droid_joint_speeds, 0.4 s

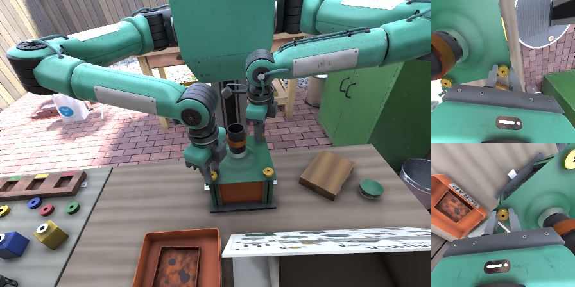R joints 96 27 -103 104 -88 78 17, 548 -67 969, 0 0 -100, -85 52 0, 25. L joints 91 32 -98 128 85 -84 -17, 403 78 969, 0 1 -100, -91 41 0, 24. Torso joints 661. Base. Camera 912 -6 1392, -75 -8 -65, 0 99 -12

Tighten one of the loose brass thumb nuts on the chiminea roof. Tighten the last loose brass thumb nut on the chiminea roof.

[0.02, -0.01, -0.02, -0.01, 0.02, 0.01, 2.06, 1.00, 0.05, -0.01, -0.04, 0.01, 0.01, 0.04, -2.06, 1.00, -0.004, 0.000, 0.000, 0.000]
